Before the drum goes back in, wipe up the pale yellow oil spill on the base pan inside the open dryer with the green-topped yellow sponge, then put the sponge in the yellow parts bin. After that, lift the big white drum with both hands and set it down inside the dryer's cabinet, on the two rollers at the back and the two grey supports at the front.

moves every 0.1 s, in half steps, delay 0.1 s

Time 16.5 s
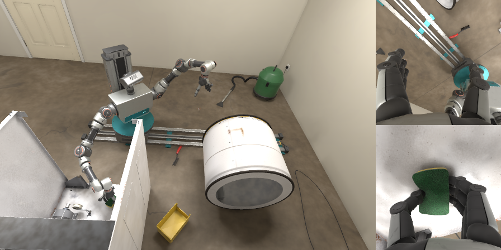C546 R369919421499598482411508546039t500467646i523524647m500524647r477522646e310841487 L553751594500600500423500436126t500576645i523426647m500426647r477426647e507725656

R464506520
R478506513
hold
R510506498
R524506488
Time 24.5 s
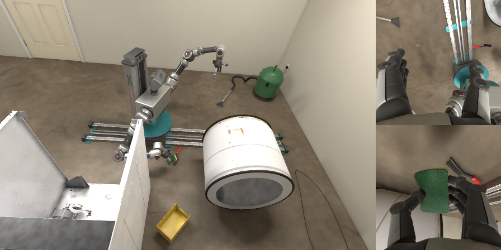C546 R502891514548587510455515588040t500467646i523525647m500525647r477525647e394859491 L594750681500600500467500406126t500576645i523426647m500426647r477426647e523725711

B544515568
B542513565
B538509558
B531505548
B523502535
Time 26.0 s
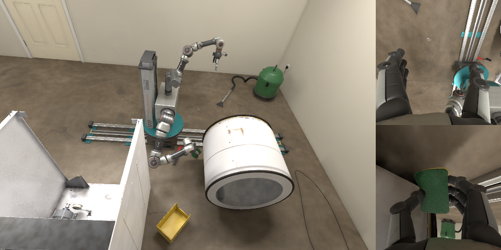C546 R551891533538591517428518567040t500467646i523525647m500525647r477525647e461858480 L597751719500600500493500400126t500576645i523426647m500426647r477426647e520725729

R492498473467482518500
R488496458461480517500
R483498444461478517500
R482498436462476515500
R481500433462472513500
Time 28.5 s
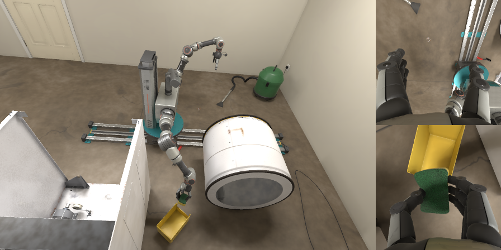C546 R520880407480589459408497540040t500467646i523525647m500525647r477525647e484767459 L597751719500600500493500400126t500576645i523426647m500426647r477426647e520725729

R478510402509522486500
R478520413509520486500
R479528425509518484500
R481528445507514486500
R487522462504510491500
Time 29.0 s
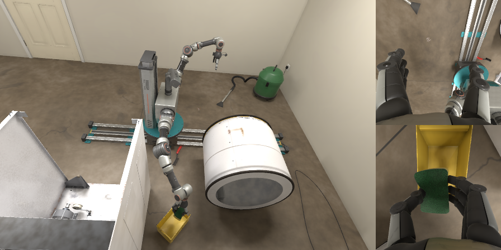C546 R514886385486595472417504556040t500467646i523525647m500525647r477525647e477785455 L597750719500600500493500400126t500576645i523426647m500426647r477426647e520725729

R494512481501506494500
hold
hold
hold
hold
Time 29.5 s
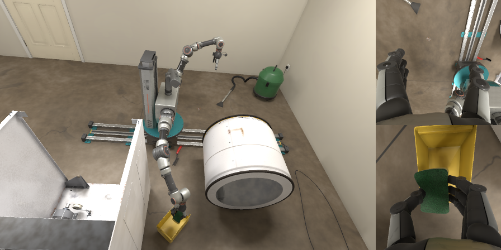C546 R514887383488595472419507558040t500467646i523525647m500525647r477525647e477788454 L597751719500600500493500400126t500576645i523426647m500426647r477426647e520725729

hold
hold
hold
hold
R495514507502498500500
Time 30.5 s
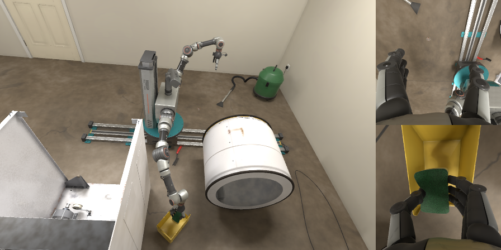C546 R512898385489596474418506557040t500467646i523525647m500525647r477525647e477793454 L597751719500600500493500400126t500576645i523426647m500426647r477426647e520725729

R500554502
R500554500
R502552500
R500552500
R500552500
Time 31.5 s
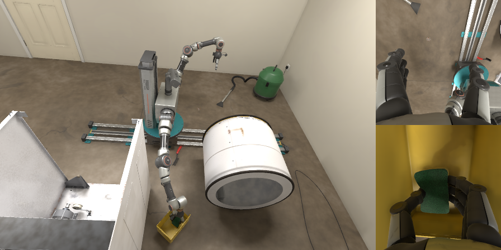C546 R512925385489596474418506557040t500467646i523525647m500525647r477525647e480823458 L597751719500600500493500400126t500576645i523426647m500426647r477426647e520725729

hold
R500500500
Rt500506499m500497499
Rt500502500i500502500m500502500r500501500
Rt500495500i500511500m500511500r500510500
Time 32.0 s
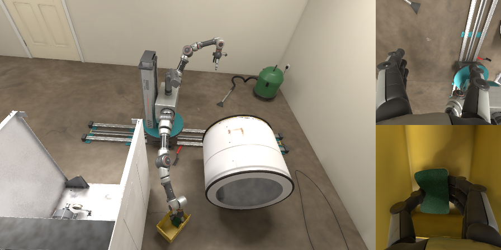C546 R512925385489596474418507557042t500466646i523525647m500526647r477526647e480822458 L597751719500600500493500400126t500576645i523426647m500426647r477426647e520725729

Rt500491499i500516499m500516499r500516499
Rt500492499i500514499m500514499r500514499
Rt500493499i500510499m500510499r500511499
Rt500496500i500504500m500504500r500504500
Rt500499500i500501500m500501500r500502500
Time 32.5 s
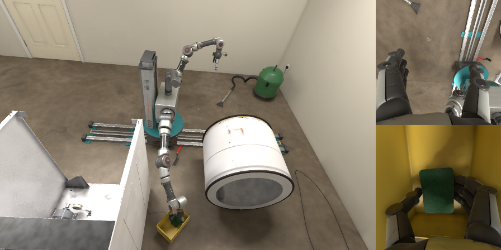C546 R512925385489596474418507557069t500456645i523543646m500543647r477543647e480822458 L597751719500600500493500400126t500576645i523426647m500426647r477426647e520725729

R500498500i500499500m500499500
R500482500r500499500
R500460500
R500436500
R500420500
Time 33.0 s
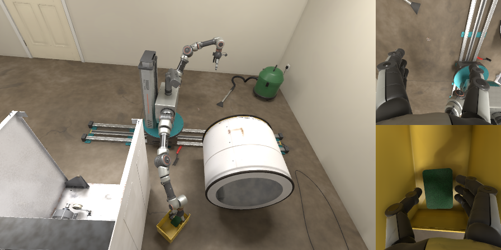C546 R512917385489596473418507557069t500456645i523542646m500542647r477543647e478813456 L597751719500600500493500400126t500576645i523426647m500426647r477426647e520725729

R500412500
R500408502502500500500 L500502500
R505402513508500498500 L500508500496498501500
R511400532512502499500 L502518502490498502500
R519408557521502501500 L504534501484496502500
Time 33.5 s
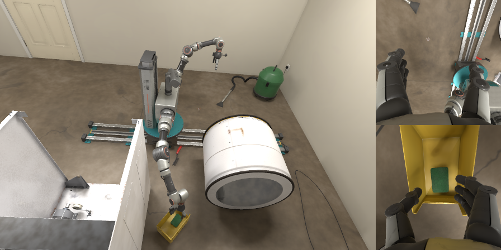C546 R513890389490597477419505558069t500456645i523542646m500542647r477542647e477785455 L597752719499600497494497400126t500576645i523426647m500426647r477426647e521726731

R524422581527500502500 L504548501478494503500
R528442598530496504500 L504556501474494504500
R531460610530492506500 L504562501472492502500
R532472616530490504500 L504566499470490503500
R530476616529490502500 L504568499468490505500
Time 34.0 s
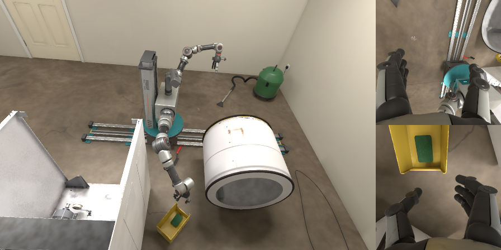C546 R521875417487599502416488553069t500456645i523542646m500542647r477542647e477768458 L598768718498596472501472404126t500576645i523426647m500426647r477426647e520737743

R528480617529488502500e489484507 L504568499468490505500
R526482617529488502500 L504568499470490505500
R526480617531488499500 L502568500470490505500
R527482619531488499500 L502570500468490503500
R525482619531488499500 L502568498468488503500
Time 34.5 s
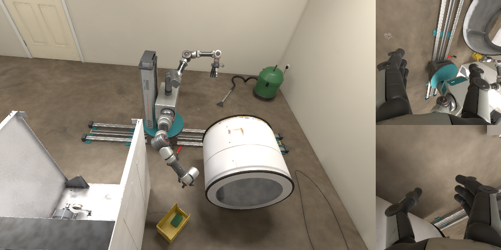C546 R527870447484596523412476540069t500456645i523542646m500542647r477542647e475765460 L599786718497585448511448415126t500576645i523426647m500426647r477426647e519750753

R523482620530488497500 L501568496470488505500
R522482618532490497500 L499570494470488505500
R523480620532490497500 L499570494468488505500
R519480619532488497500 L497570495468486505500
R517478619534490494500 L497570495470486503500
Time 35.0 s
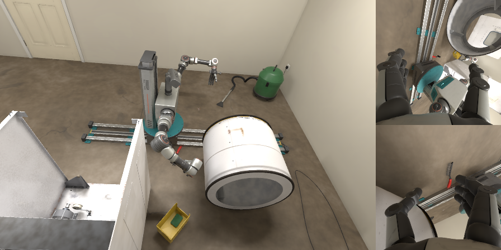C546 R533864484482585549407468521069t500456645i523542646m500542647r477542647e475768459 L599807715502563423524425439126t500576645i523426647m500426647r477426647e514773765

R515476620536492494500 L494570493470484503500
R512476618535492492500 L492570494470484505500
R510474619537492490500 L490572494470484505500
R508470617539492489500 L490572492470482505500
R504466616542494488500 L488574490470480505500
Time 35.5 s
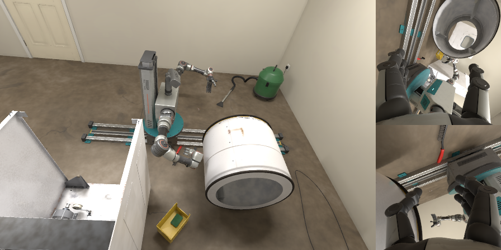C546 R536856517482566573404471503069t500456645i523542646m500542647r477542647e475779456 L597826713513539409535412467126t500576645i523426647m500426647r477426647e506793770

R502462616544496488500 L485576489471478507500
R499458615546498486500 L481578488471478507500
R496456612549498483500 L481578488471476507500
R494452610550498485500 L480580486471474509500e456562496
R494450610550500487500 L480582484472476510500e463560492
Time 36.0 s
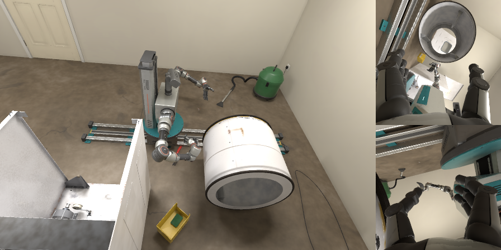C546 R535844549486532594402485490069t500456645i523542646m500542647r477542647e477794454 L592847709532513406544410502126t500576645i523426647m500426647r477426647e494812770

R492448610548498487500 L482584484472476512500e462572486
R490446609546496486500 L487584480472476512500
R489442607544494488500 L491586477474478512500
R491440607542492488500 L492588475474478514500
R491438607537490490500 L496588472474478514500
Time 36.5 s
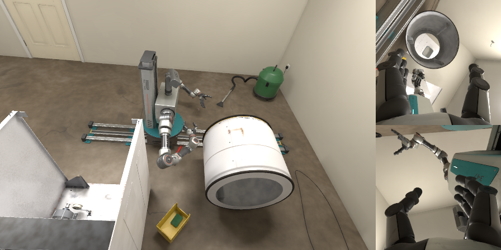C546 R532827579482492598402502482069t500456645i523542646m500542647r477542647e486827460 L589871704551494414551422536126t500576645i523426647m500426647r477426647e484837762

R490436603531488491500 L498584472476480514500
R488440593525488492500 L499574476478484511500e484568454
R487446579519490494500 L500560480482486510500
R490458558513492495500 L500544484490490508500
R494472538507494496500 L500530490493494506500
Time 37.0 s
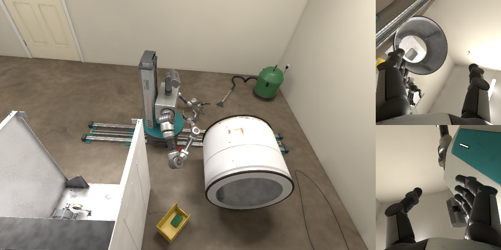C546 R528813601471474592404512473069t500456645i523542646m500542647r477542647e504850475 L589888698564484425551435557126t500576645i523426647m500426647r477426647e480853751

R497488521 L501514494
hold
hold
hold
R500498500 L500498502
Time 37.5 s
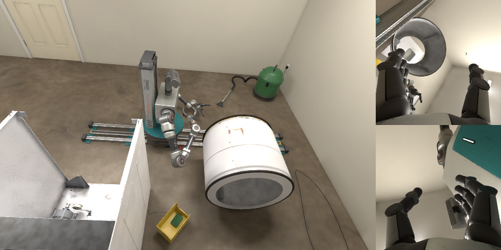C546 R528810604469472591405514472069t500456645i523542646m500542647r477542647e510853480 L590891697565484426551437559126t500576645i523426647m500426647r477426647e479857748

R500492500e500492500 L500492502e498492500
R500486500e500484500 L500486500e498484500
R500480500e500478500 L500480500e500478500
R500474500e500472500 L500472500e500472500
R500466500e498466500 L500466500e500466500
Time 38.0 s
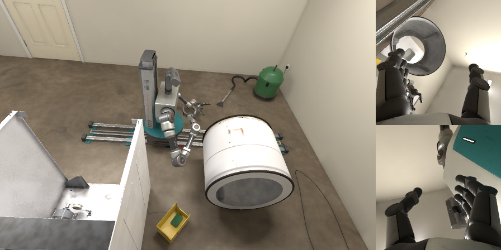C546 R528805604469472591405514472069t500456645i523542646m500542647r477542647e510849480 L590886697565484426551437559126t500576645i523426647m500426647r477426647e479852749

R500460500e500460500 L500460500e498460500
R500456500e502458500 L500454500e498458500
R500450500e506456501 L500450500e497454503
R500452500e504458501 L500454500e498456502
R500458500e500460500 L500460500e498460500
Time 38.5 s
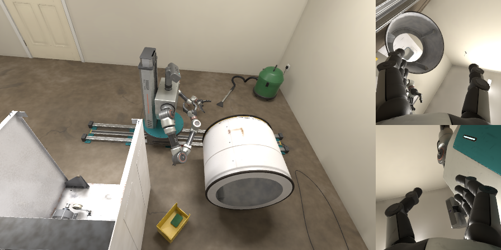C546 R528793604469473591405514472069t500456645i523542646m500542647r477542647e511837480 L590873697565484426551437559126t500576645i523426647m500426647r477426647e479840749

R500462500e498462500 L500462500e500462500
R500462500e498462500 L500462498e500460500
R500462500e500460500 L500460498e500460500
R500460500e502460500 L500460500e498460500
R500460500e500462500 L500462500e498462500
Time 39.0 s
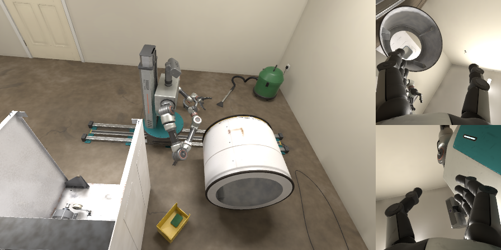C546 R528782604469472591405514472069t500456645i523542646m500542647r477542647e511826480 L590862697565484426551437559126t500576645i523426647m500426647r477426647e479829749

R500462500e498462500 L500464500e500462500
R500462500e500460500 L500460500e500460500
R500462500e500460500 L500460500e498460500
R500462500e500462500 L500462500e500462500
R500462500e500462500 L500464500e500462500
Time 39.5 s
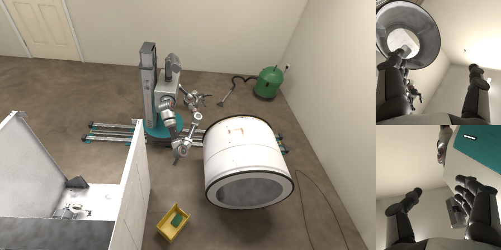C546 R528771604469472591405514472069t500456645i523542646m500542647r477542647e511815480 L590851697565484426551437559126t500576645i523426647m500426647r477426647e479818749

R500462500e500462500 L500464500e500462500
R500462500e498462500 L500462500e500462500
R500462500e498462500 L500462500e500462498
R500460500e500460500 L500458500e498460500
R500460500e500460500 L500460500e498460500
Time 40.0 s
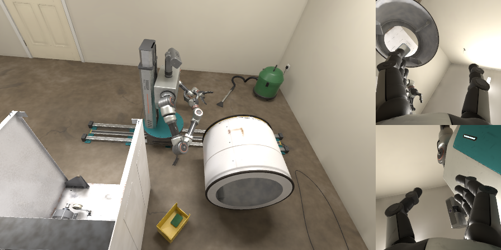C546 R528760604469472591405514472069t500456645i523542646m500542647r477542647e511804480 L590840697565484426551437559126t500576645i523426647m500426647r477426647e479807749

R500462500e498460500 L500462500e500460500
R500460500e500460500 L500460500e500460500
R500460500e500460500 L500460500e500460500
R500460500e500460500 L500460500e500460500
R500460500e500460500 L500460500e500460500
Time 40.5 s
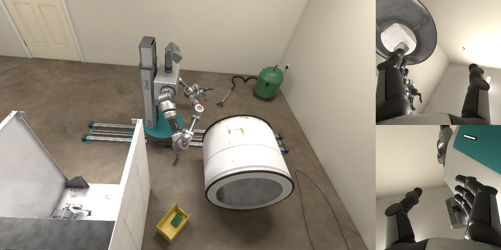C546 R528749604469472591405514472069t500456645i523542646m500542647r477542647e511793480 L590829697565484426551437559126t500576645i523426647m500426647r477426647e479796749

R500460500e500460500 L500460500e500460500
R500460500e500460500 L500460500e500460500
R500462500e498460500 L500462500e500460500
R500460500e498460500 L500462500e500460500
R500460500e500460500 L500460500e500460500
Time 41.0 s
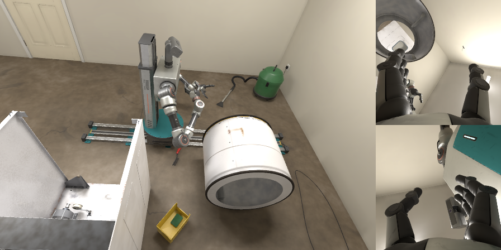C546 R528737604469472591405514472069t500456645i523542646m500542647r477542647e511781480 L590818697565484426551437559126t500576645i523426647m500426647r477426647e479785749

R500460500e500460500 L500458500e498460500
R500460500e500460500 L500460500e498460500
R500460500e500460500 L500462500e500460500
R500462500e498460500 L500462500e500460500
R500466500e496462501 L500464500e502462498
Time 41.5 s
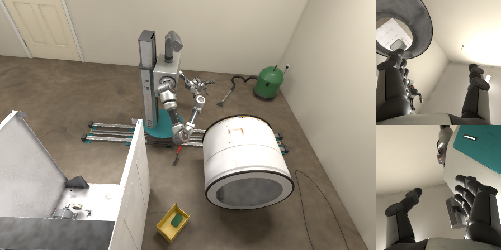C546 R528727604469472591405514472069t500456645i523542646m500542647r477542647e511772480 L589808697565484426551437559126t500576645i523426647m500426647r477426647e479776749

R500472500e494464499 L500470500e503466495
R500478500e496472501 L500478500e502474498
R500486500e498484500 L500486500e500484500
R500492500e500494500
Re502498500
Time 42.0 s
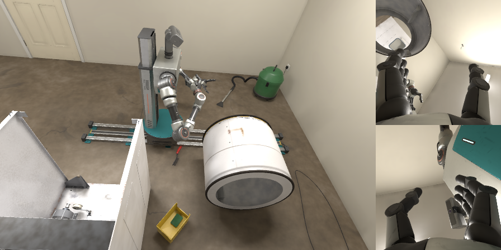C546 R528721604469472591405514472069t500456645i523542646m500542647r477542647e510764480 L589802697565484426551437559126t500576645i523426647m500426647r477426647e479768748

L500498500
hold
hold
hold
B500500498
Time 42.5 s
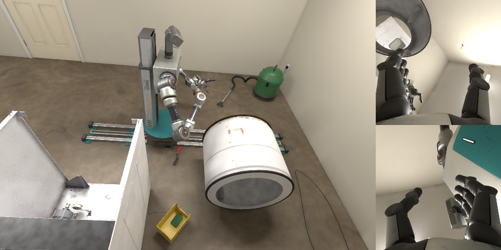C546 R528721604469472591405514472069t500456645i523542646m500542647r477542647e510764480 L589802697565484426551437559126t500576645i523426647m500426647r477426647e479768748

B502500493
B504500486
B507501479
B510501472
B512501466
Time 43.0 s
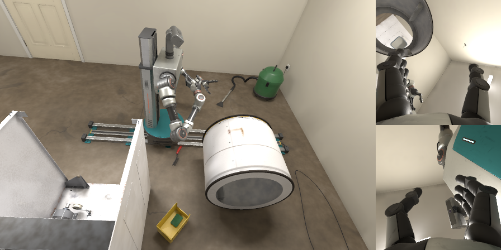C546 R530721601475473593403514478069t500456645i523542646m500542647r477542647e504764478 L597802689560483422554437556126t500576645i523426647m500426647r477426647e491768747

B514502460
B517502454
B519503448
L502500500 B521505443
B523507439
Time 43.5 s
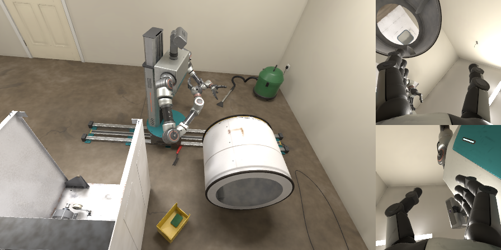C546 R536721589493473596401514497069t500456645i523542646m500542647r477542647e488764473 L619802663545483412564437544126t500576645i523426647m500426647r477426647e525768741

B526508435
B527510430
B528513426
B529515424
B530517422
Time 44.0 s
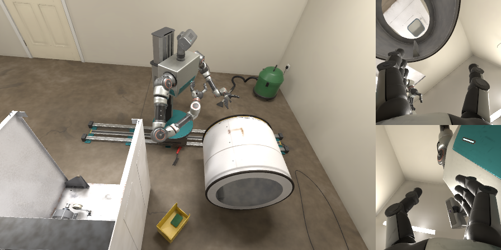C546 R544721574519473594404514524069t500456645i523542646m500542647r477542647e466764476 L644802623519483403573437525126t500576645i523426647m500426647r477426647e575768723

B530519420
B529522419
B528525418
B526526418
B524527419
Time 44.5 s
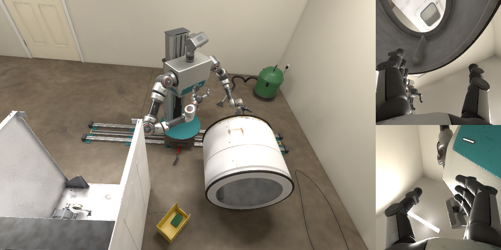C546 R550721561548473583416514553069t500456645i523542646m500542647r477542647e445764492 L660802575488483402578437501126t500576645i523426647m500426647r477426647e626768692

B522528420
B520528422
B517528424
B514528427
B511527430
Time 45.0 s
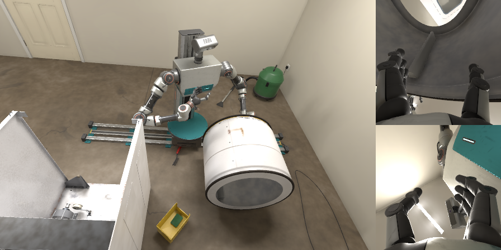C546 R551721553570473565436514575069t500456645i523542646m500542647r477542647e431764518 L661802534459483410574437478126t500576645i523426647m500426647r477426647e663768656

B509525434
B508523438
B506521443
B504519449
B503516454
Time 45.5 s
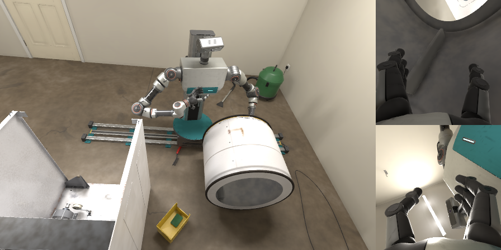C546 R550721551584473547455514588069t500456645i523542646m500542647r477542647e425764545 L652802507439483422567437461126t500576645i523426647m500426647r477426647e683768625

B502514460
B501512466
B500509472
B500507479
B500505486
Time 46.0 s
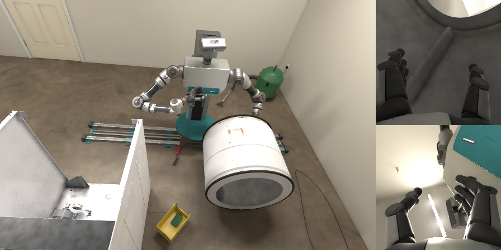C546 R549721551589472536466514593069t500456645i523542646m500542647r477542647e424764561 L644802495430484430562437453126t500576645i523426647m500426647r477426647e690768608

B500503493
hold
hold
hold
hold
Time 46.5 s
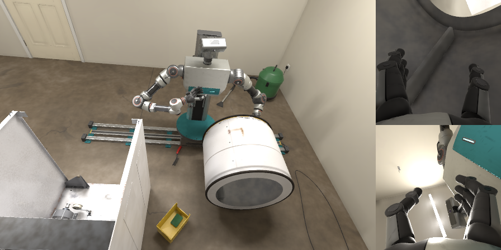C546 R549721551589472535467514593069t500456645i523542646m500542647r477542647e424764562 L644802494429484431561437452126t500576645i523426647m500426647r477426647e690768606

R500512502506496499500 L504500489501498504500
R503524503516494496500 L507500478503496505500
R503538505525490492500 L511498467506494509500
R504552509530486489500 L515496456507492513500
R507560511536486488500 L519498449507490515500
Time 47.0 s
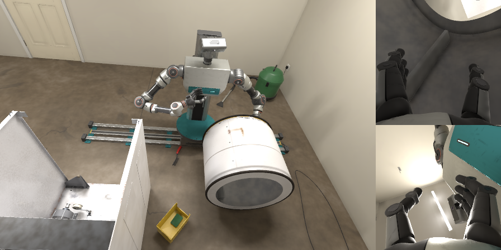C546 R549729552585461536460500592069t500456645i523542646m500542647r477542647e427771569 L646801486434481428567443453126t500576645i523426647m500426647r477426647e688770602

R508562510540486487500 L521498446508490517500
R509562512540488487500 L521498446508490519500
R511562514542490486500 L521496446508488519500
R513560513542492486500 L521494448508488519500
R515558513542494486500 L524494450508488519500
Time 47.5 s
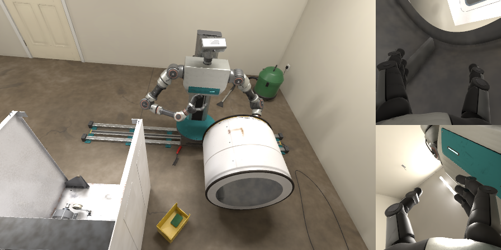C546 R552746556574438525449471581069t500456645i523542646m500542647r477542647e436783584 L653800471445476420581460456126t500576645i523426647m500426647r477426647e683776594

R517556513544494488500 L522496450506488519500e484514473
R520556514545496490500 L522496452506486519500e484514473
R522554514545498490500 L522494454506486519500e480516476
R525554513545498492500 L523492456507488521500
R530552514544498494500 L523494456505488521500
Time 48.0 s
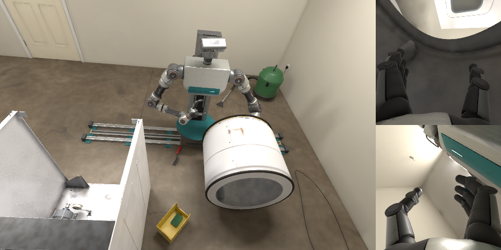C546 R557761559566425497441446560069t500456645i523542646m500542647r477542647e446790601 L659798457459472413591479464126t500576645i523426647m500426647r477426647e678780586

R532552513544498494500 L525494455505486521500
R536552512546498496500 L525494457505486521500
R541552511547498498500 L528492459503488524500
R547554510545498498500e541506544 L528492459503488524500
R551556507545496500500 L528492459503486524500
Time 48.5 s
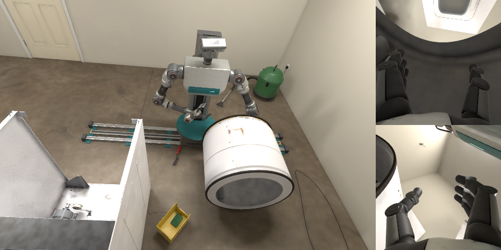C546 R568776561563430466437429531069t500456645i523542646m500542647r477542647e458793615 L667796445477468408597501475126t500576645i523426647m500426647r477426647e671784578

R557558499546494502500 L530490460502486526500
R564560492546494504500 L532490462500486527500
R564558482542496505500 L533490464501486524500
R560554476536496504500 L527490467501488522500
R546540477528496504500 L521492475500492516500
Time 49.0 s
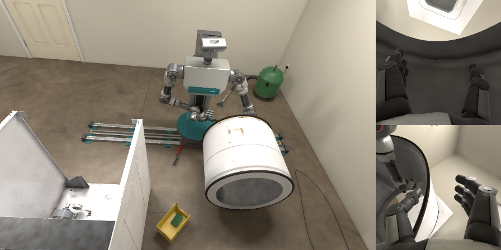C546 R585793557566449444438422497069t500456645i523542646m500542647r477542647e473795623 L676793435496465406596524487126t500576645i523426647m500426647r477426647e663786569

R531526483519496504500 L515496484498494511500
R515512493 L506496492499496506500
R504504499
R500500500
hold
